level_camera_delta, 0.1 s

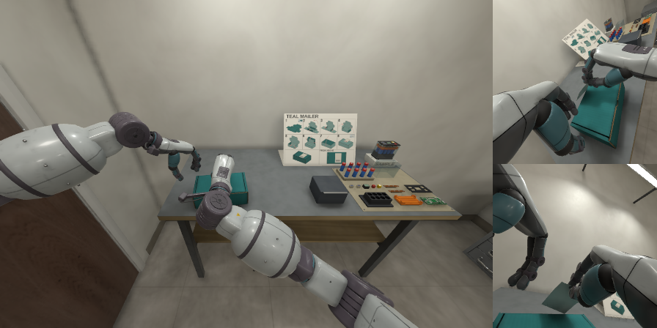R -96 394 550, -9 58 81, 29 -76 58, 0, tips 22 51 152, 31 65 154, 5 68 155. L -234 396 524, 3 100 4, -60 5 -80, 50, tips 21 -23 154, 30 -94 155, 6 -93 154. Base. Head 0 34. Camera 558, 0 57 82, 100 0 0

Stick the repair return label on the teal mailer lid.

R501500500500500500500t501519492i498486494m501493497 L500500500500500500501t500500500i500500500m500500500 B500500500 E499500
